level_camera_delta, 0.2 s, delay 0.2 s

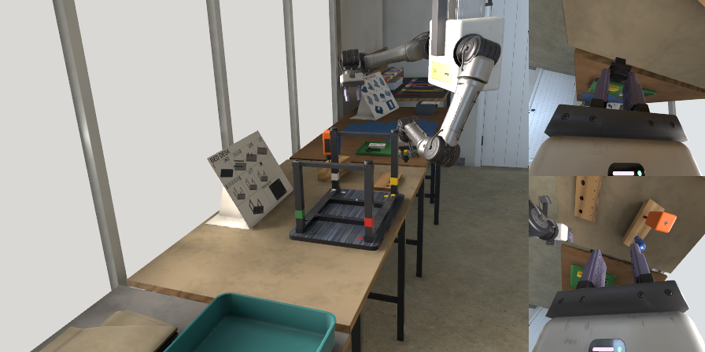R 360 392 2146, 1 97 -24, -100 0 -5, 40. L 599 671 2163, 9 88 47, -98 0 19, 24. Base. Camera 754, -2 32 95, 100 8 0

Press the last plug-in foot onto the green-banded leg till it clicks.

R500500500500500500500 L467414427503498499476 B500500500
